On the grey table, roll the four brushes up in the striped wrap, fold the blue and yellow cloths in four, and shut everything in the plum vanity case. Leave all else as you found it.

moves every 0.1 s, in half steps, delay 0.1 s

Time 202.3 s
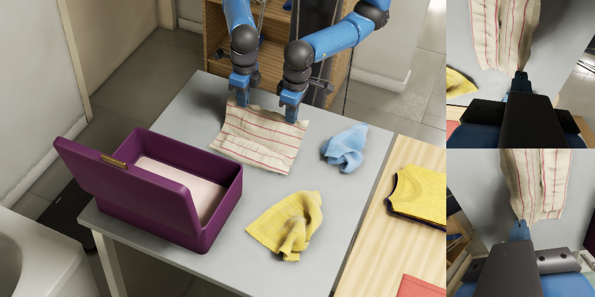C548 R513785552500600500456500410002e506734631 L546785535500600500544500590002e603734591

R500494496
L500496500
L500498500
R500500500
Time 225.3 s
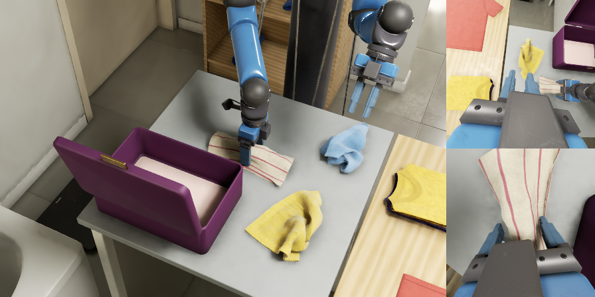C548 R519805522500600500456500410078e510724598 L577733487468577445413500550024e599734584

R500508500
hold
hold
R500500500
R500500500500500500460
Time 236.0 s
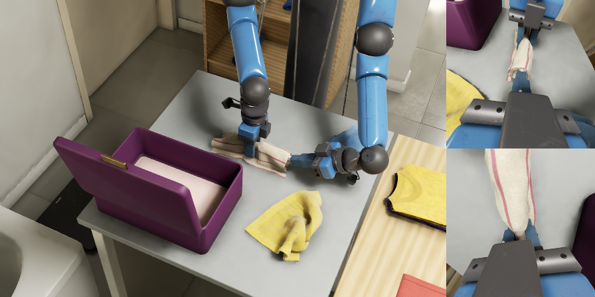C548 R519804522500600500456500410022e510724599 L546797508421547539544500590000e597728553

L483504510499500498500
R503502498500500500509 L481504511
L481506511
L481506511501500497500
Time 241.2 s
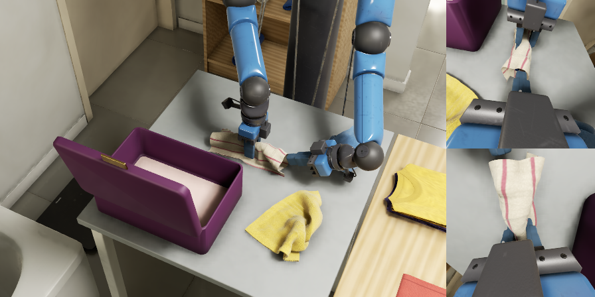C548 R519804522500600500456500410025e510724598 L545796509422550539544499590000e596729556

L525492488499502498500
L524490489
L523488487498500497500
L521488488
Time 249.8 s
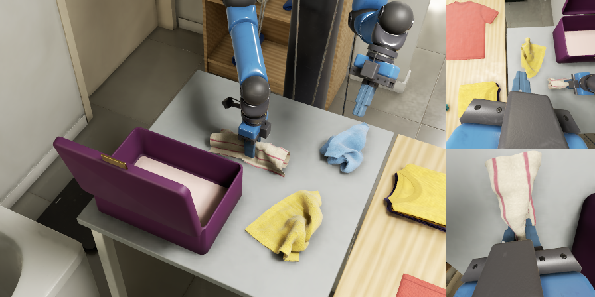C548 R519803522500600500456500410022e510724598 L577733487468577445421511561000e599734584

R500484500498500501500
R500480500498500501500
R500480500498500501500
R500480500497500502500
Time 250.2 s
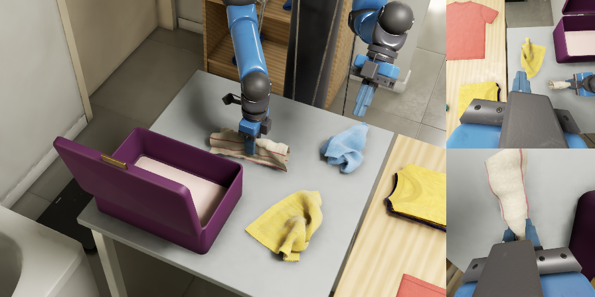C548 R519800522499600498456498410022e510725600 L577733486468577444421511561000e599734584

R500480500
R500480500498500501500
R500480500498500501500
R500484500498500501500
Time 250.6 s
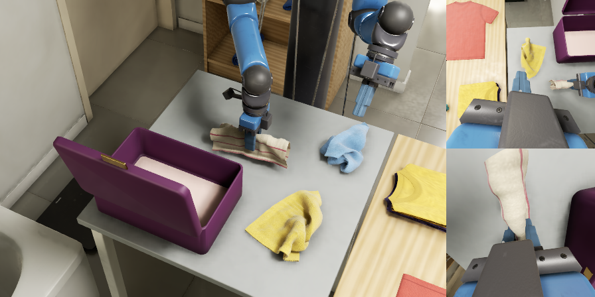C548 R519795522498600496456496411022e510726602 L577733486468577444421511561000e599734584

R500488500498500501500
hold
hold
hold
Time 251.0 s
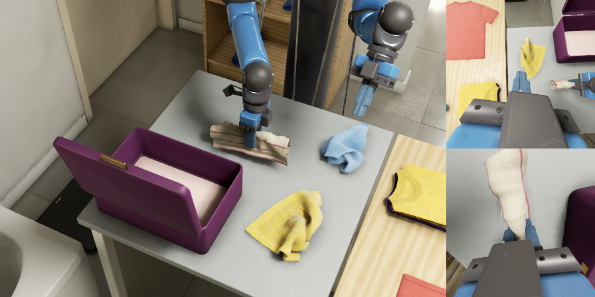C548 R519794522498600495456495411022e510726603 L577733486468577444421511561000e599734584

hold
hold
R500492500
R497484499498500501500
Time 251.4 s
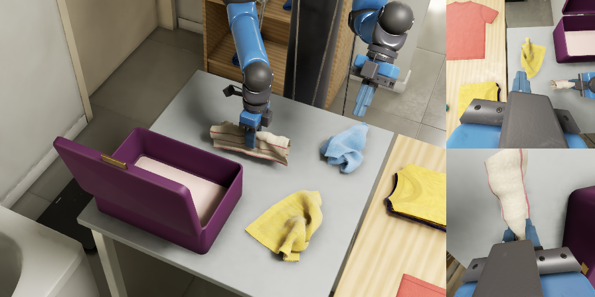C548 R519793522498600495456495411022e510726603 L577733486468577444421511561000e599734584

R496474500497500502500
R495464498495500503500
R492450498493500504500
R489438497493500504500
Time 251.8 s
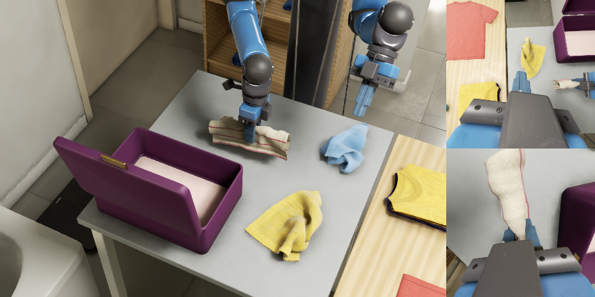C548 R518787521496600492456491411022e510727605 L577733486468577445421511561000e599734584

R488434495493500504500
R485434494491500505500
R481436490491500505500
R473438485491500505500
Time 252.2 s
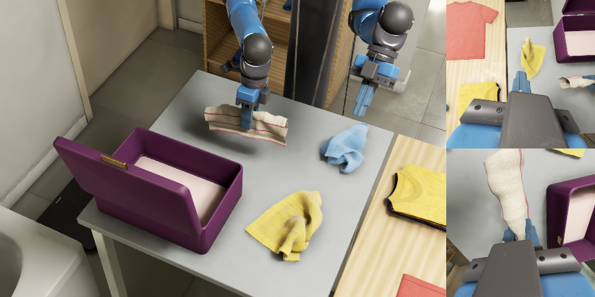C548 R515772520493599485456484412022e509728607 L577733486468577444421511561000e599734584

R466444480493500504500
R461450476493500504500
R457454469493500504500
R454460466493500504500
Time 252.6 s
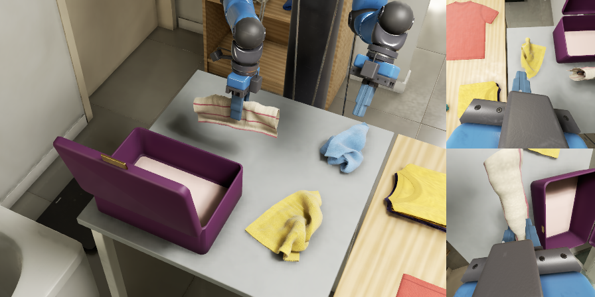C548 R507760515490597480457477413022e508727604 L577733486468577444421511561000e599734584

R451464466495500503500
R448468465495500503500
R448470465495500503500
R450472464495500503500
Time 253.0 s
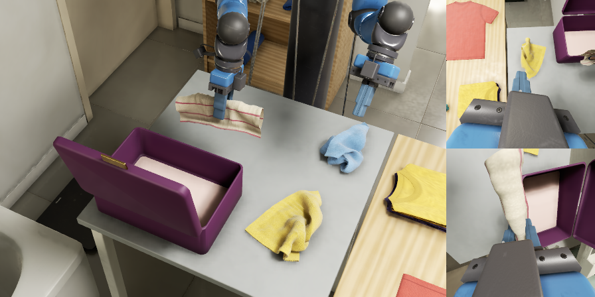C548 R496753507488596476457473414022e505724598 L577733486468577444421511561000e599734584

R451472461495502503500
R451472461495502503500
R452474458495500503500
R453476457
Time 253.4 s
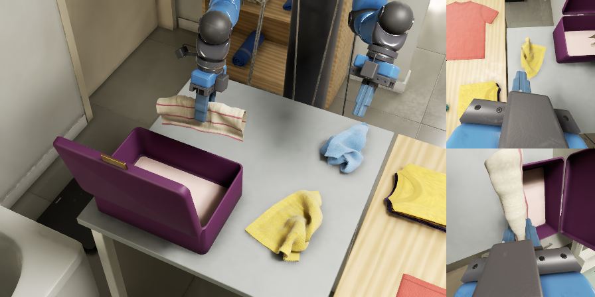C548 R485747499486595472457469415022e501719590 L577733486468577444421511561000e599734584

R452476456
R454476455498500501500
R456478454
R459480452
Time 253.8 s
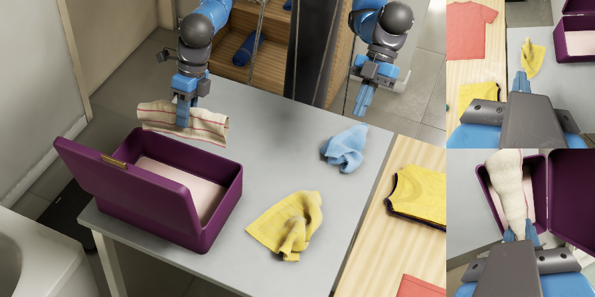C548 R474742487486595472458468415022e495710579 L577733486468577444421511561000e599734584

R461482455
R466484459
R470486466
R476490474
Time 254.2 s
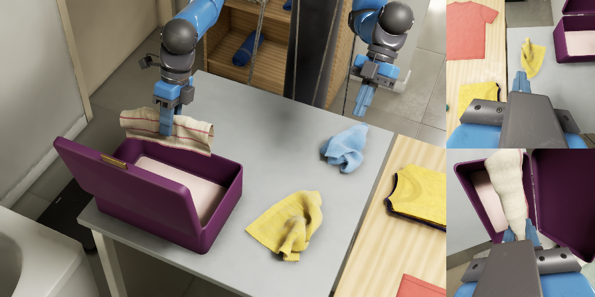C548 R466739479486595472458468415022e491703573 L577733486468577444421511561000e599734584

R486492483
R492494491
R496496497
hold
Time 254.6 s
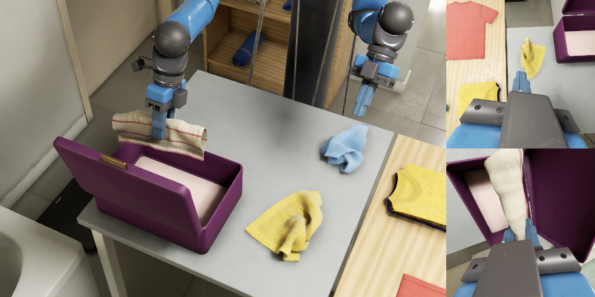C548 R463738475485595471458468415022e489698569 L577733486468577445421511561000e599734584

R500498500
hold
hold
hold
hold
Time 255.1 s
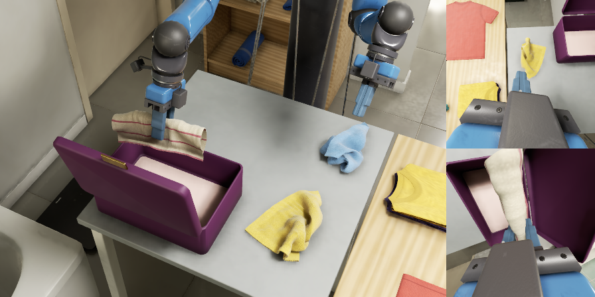C548 R463738475485595471458468415022e489697569 L577733486468577445421511561000e599734584

R501504502 L500504500
R501514502e501518502 L500514500e499514498
R500524500e500530500 L501524502e501528497
R500532500e500538500 L500532500e501538497
R500540500e500540500 L499540498e500540500
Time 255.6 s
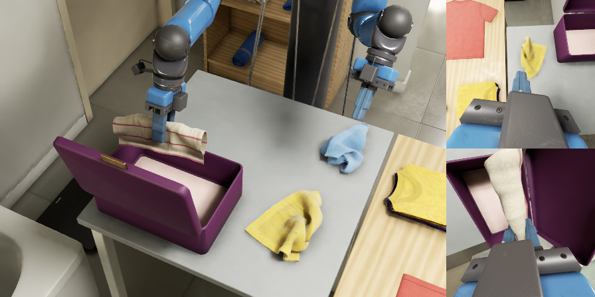C548 R463742475485595471458468415022e489703569 L577737487468577445421511561000e599739584

R500550500e499544503 L500550500e501542506
R500550500e499544503 L501552502e499542507
R500542500e499544503 L501544502e499542503
R500540500e501544502 L501542502e500542500
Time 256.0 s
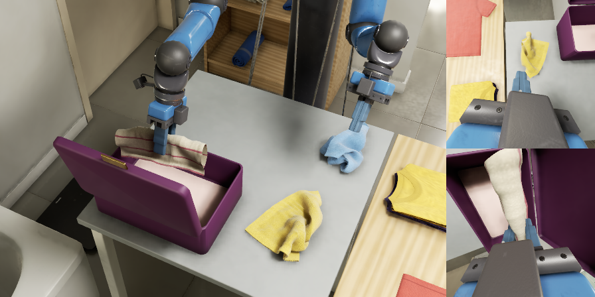C548 R463752475485595471458468415022e489710569 L577747486468577445421511561000e599746585

R500540500e501544502 L500542500e500542500
R500542500e501544502 L500542500e500542500
R500542500e501544502 L500540500e500542500
R501542502e501544502 L500542500e500542500
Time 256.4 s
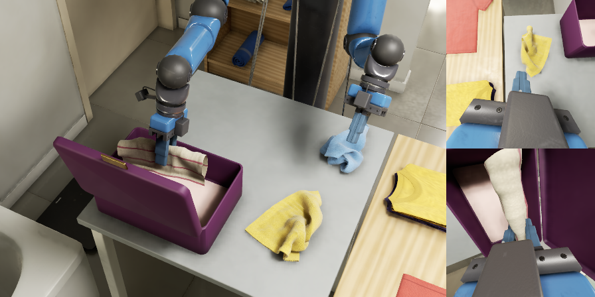C548 R463761475485595471458468415022e489720569 L577756486468577444421511561000e599756585

R501538502e500542500 L501538502e499542498
R500536500e500542500 L501538502e500542500
R500538500e500542500 L500540500e500542500
R500540500e500542500 L500542500e500540500
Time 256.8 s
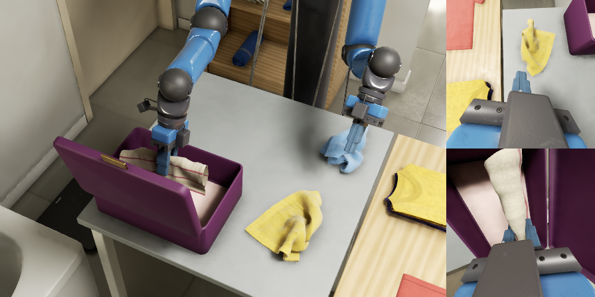C548 R463770475485595471458468415022e489729569 L577766486468577444421511561000e599765585

R500540500e501542502 L500540500e500540500
R500540500e501542502 L500540500e500540500
R500540500e501542502 L501540502e500540500
R500538500e500542500 L501538502e500540500
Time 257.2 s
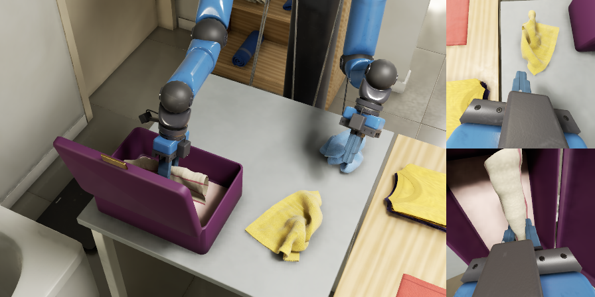C548 R463780475485595471458468415022e489738569 L577775486468577444421511561000e599775585

R501538502e500542500 L500538500e500540500
R501538502e499542503 L500540500e500540500
R500534500e500542500 L500536500e501540497
R500524500e499538498 L500526500e500540491
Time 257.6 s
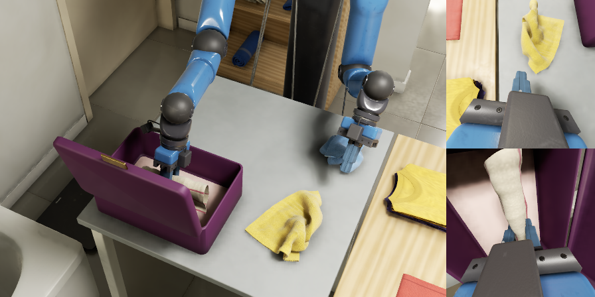C548 R464789475485595471458468415022e489747569 L577784486468577444421511561000e599784585

R500514500e500524500 L500514500e501526493
hold
hold
hold
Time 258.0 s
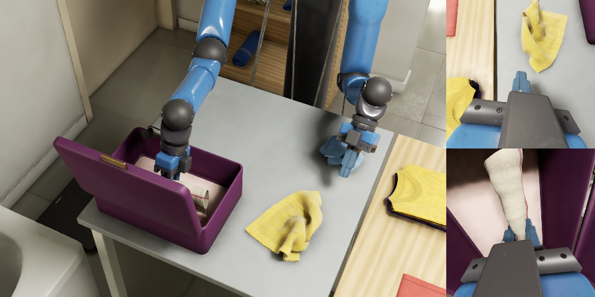C548 R463792475485595471458468415022e489753569 L577788486468577444421511561000e599789584

hold
hold
hold
hold
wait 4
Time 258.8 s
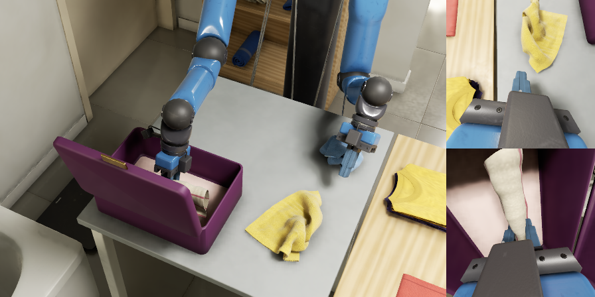C548 R463793475485595471458468415022e489752569 L577788486468577444421511561000e599789584

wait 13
R500502500
R499504498
R499510498
R496514497
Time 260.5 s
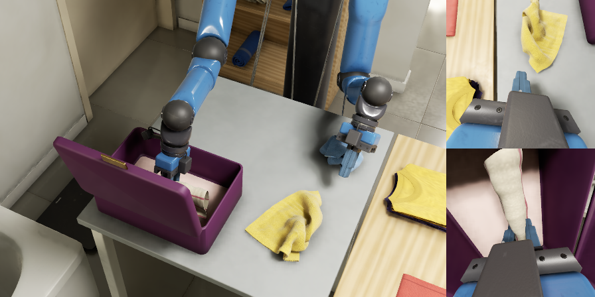C548 R463793475485595471458468415022e489752569 L577788486468577445421511561000e599789584

R495516496
R496514493
R494512490497500499500
R493510488
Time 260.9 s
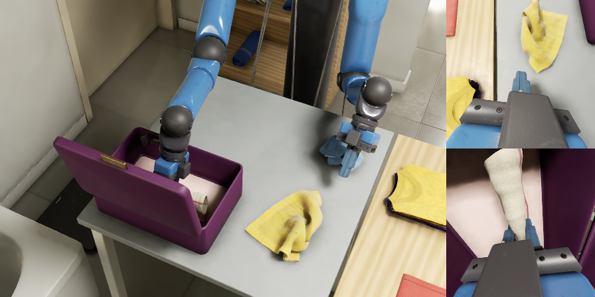C548 R462797474486595471458468415022e489751568 L577788486468577444421511561000e599789584

R492510486
R493506483
R493504483
R493504483
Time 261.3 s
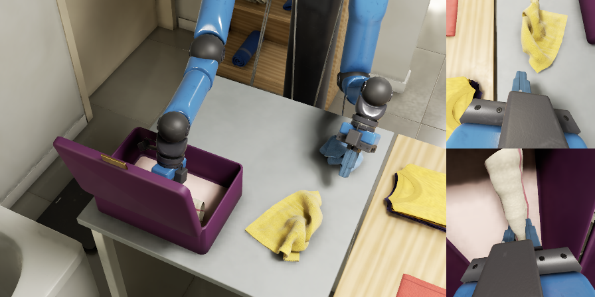C548 R461799470486594470458467416022e488748566 L577788486468577444421511561000e599789584

R491504484502500499500
R491502484
R492500486
R495500487
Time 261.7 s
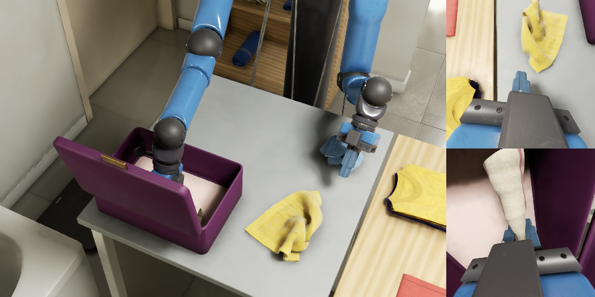C548 R459800467486595471457468415022e486740561 L577788486468577444421511561000e599789584

R498500492
R498500497502500499500
hold
hold
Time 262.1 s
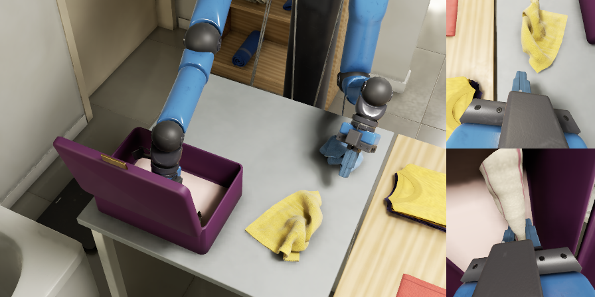C548 R458800465487595472457469415022e485733558 L577788486468577444421511561000e599789584

R500498500
hold
hold
hold
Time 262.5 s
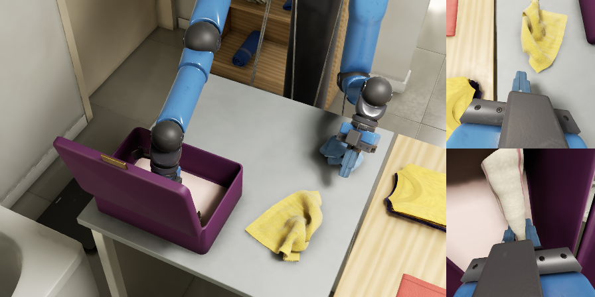C548 R458800465487595472457469415022e485732558 L577788486468577445421511561000e599789584

hold
hold
hold
hold
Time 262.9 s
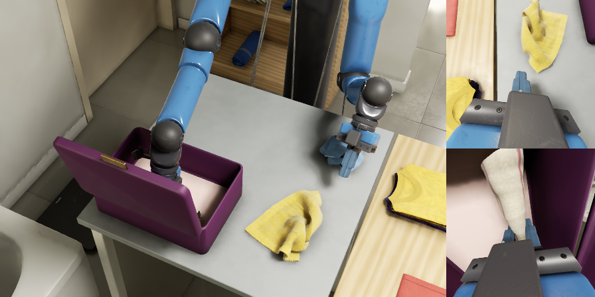C548 R458800465487595472457469415022e485732558 L577788486468577444421511561000e599789584

hold
hold
R500498500500500500526
R500496500
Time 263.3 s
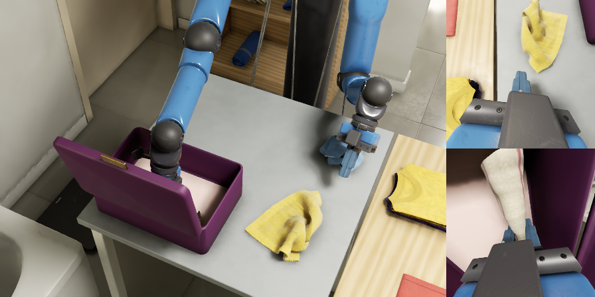C548 R458800465487595472457469415022e485732558 L577788486468577444421511561000e599789584

R500494500
R501494502
hold
hold
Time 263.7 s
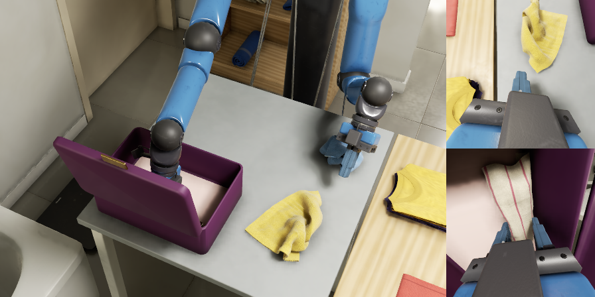C548 R458799465487595472457469415048e485732558 L577788486468577444421511561000e599789584

R500500500
hold
hold
hold
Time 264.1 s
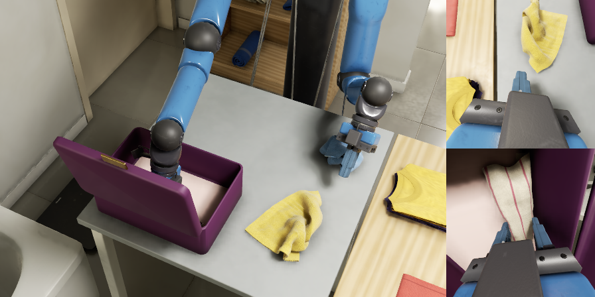C548 R458800465487595472457469415048e485732558 L577788486468577444421511561000e599789584

hold
R501494502
R502488503
R504478507
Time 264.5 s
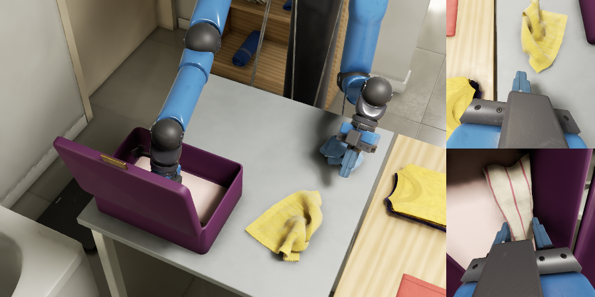C548 R458799465487595472457469415048e485733558 L577788486468577445421511561000e599789584

R505472509
R506466510
R506466510
R504464511
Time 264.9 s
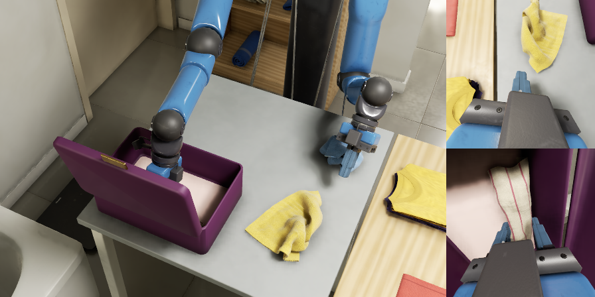C548 R459792467487595472457469415048e486739561 L577788486468577445421511561000e599789584

R504466511
R505468509
R504474507
R503482505
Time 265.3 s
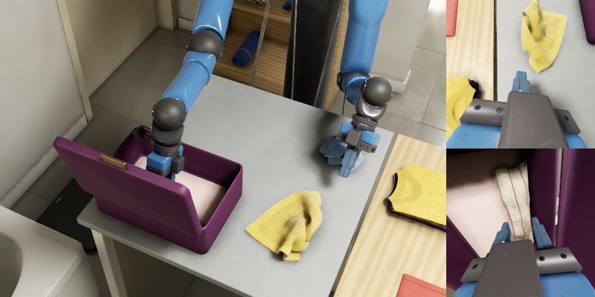C548 R460784469487595472457469415048e486742562 L577788486468577444421511561000e599789584

R502488503
hold
hold
hold
R500496500 L501498502
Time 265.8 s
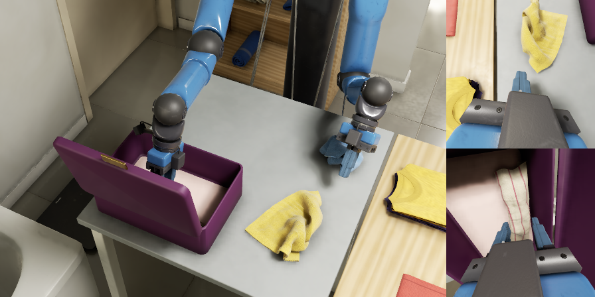C548 R460783470487595472457469415048e487742562 L577788486468577444421511561000e599789584

R500490500e501492502 L501490502e500490500
R500480500e501482502 L500480500e500478500
R500470500e501470502 L500470500e500468500
R501460502e500464500 L498462501e500462500
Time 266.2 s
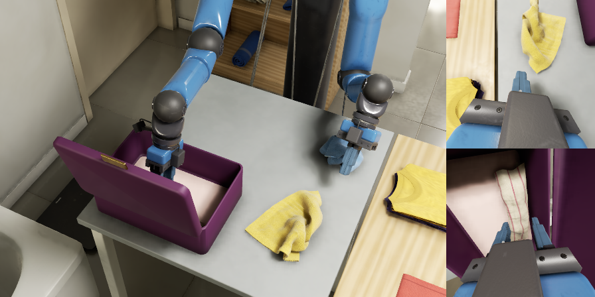C548 R460780470487595472457469415048e487740562 L577785486468577445421511561000e599787584

R501452502e500460500 L500452500e500460496
R500448500e500458500 L501448502e500460491
R500456500e500460500 L501456502e501460497
R498460501e500462500 L500460500e500460500
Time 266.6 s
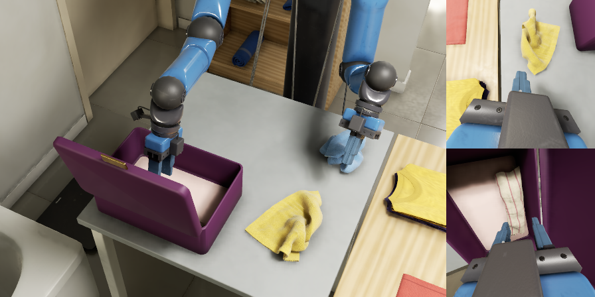C548 R461768470487595472457469415048e486729562 L577773486468577444421511561000e599776583

R498464501e500462500 L500462500e501460502
R500460500e500462500 L500460500e500460500
R501462502e501462502 L500462500e501460502
R500460500e501460502 L500460500e501460502
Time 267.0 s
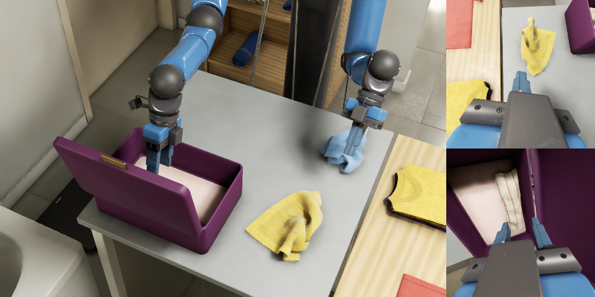C548 R460760470487595472457469415048e486722562 L577765486468577444421511561000e599770583

R500458500e500460500 L501458502e500460500
R500460500e500462500 L501460502e500460500
R500458500e500462500 L500460500e500460500
R500460500e500462500 L498462501e500460500
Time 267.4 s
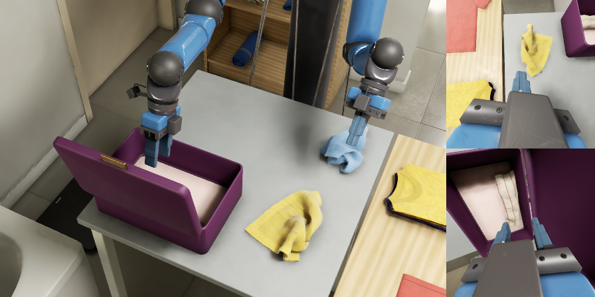C548 R460751470487595472457469415048e486711562 L577756486468577445421511561000e599759583

R500464500e501462502 L498464501e501462502
R501464502e501464502 L500462500e501462502
R501460502e501462502 L500460500e500460500
R500458500e500460500 L500458500e500460500
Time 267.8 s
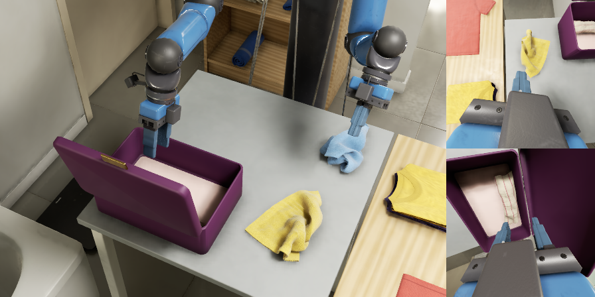C548 R460743470487595472457469415048e486705562 L577748486468577444421511561000e599752583

R500460500e500460500 L501460502e500460500
R500462500e500462500 L501462502e500460500
R500462500e501462502 L500462500e501460502
R500462500e501462502 L500462500e501460502
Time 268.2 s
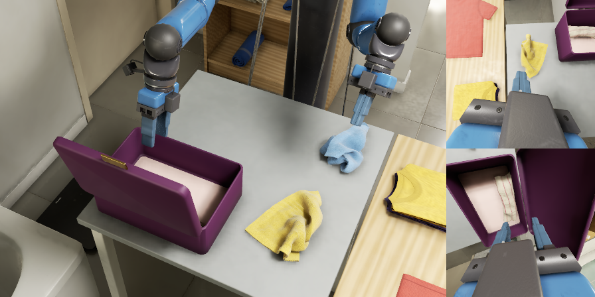C548 R460734470487595472457469415048e486696562 L577739486468577445421511561000e599743583

R500466500e501464502 L500466500e500460504
R500476500e501468502 L500476500e500464509
R500486500e501482502 L500486500e501478506
hold
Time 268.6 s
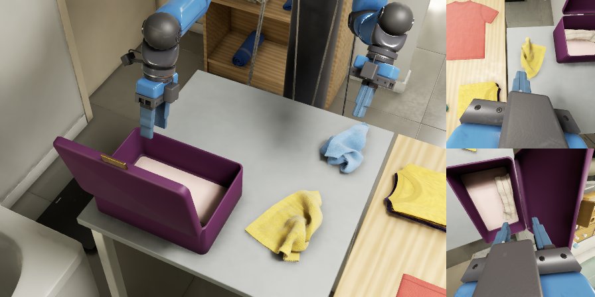C548 R460728470487595472457469415048e486688562 L577733486468577445421511561000e599735584

L500498500
hold
hold
R501498502
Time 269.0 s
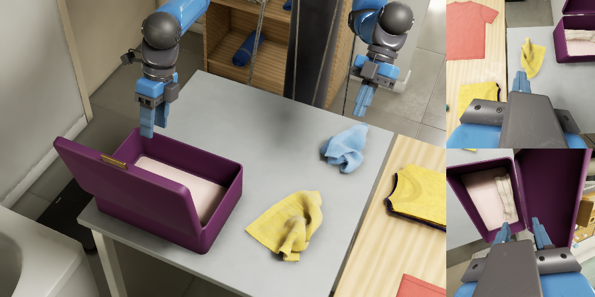C548 R460728470487595472457469415048e486687562 L577733486468577445421511561000e599734584

R505498504500498500493
R513504511499494498500
R526510522498490497500
R542518538497486495493
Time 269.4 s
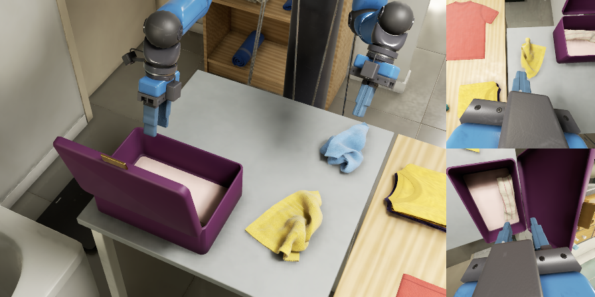C548 R462729471488595471460469414041e487689563 L577733486468577445421511561000e599734584

R555522549497480490500
R563526556496476489493
R564528558497476490500
R566528557497476490500
